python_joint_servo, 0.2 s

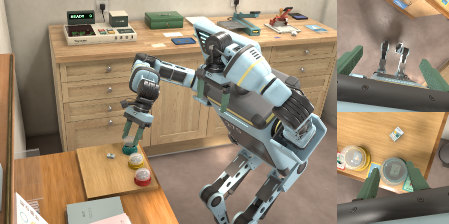R joints 145 38 -94 104 -95 79 56, 598 -149 76, 44 8 -90, 19 -98 0, 52. L joints 170 22 -83 82 131 -115 73, 421 97 308, 0 0 -100, 0 -100 0, 110. Torso joints 257. Camera 1266 950 934, -53 -69 -49, -81 59 5
right.servo_j([2.532, 0.663, -1.641, 1.808, -1.664, 1.376, 0.976])
right.gripper.move(0.052)
left.servo_j([2.961, 0.380, -1.445, 1.434, 2.278, -2.009, 1.268])
left.gripper.move(0.110)
torso.move(0.257)

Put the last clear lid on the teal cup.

right.servo_j([2.524, 0.667, -1.642, 1.813, -1.672, 1.367, 0.971])
right.gripper.move(0.049)
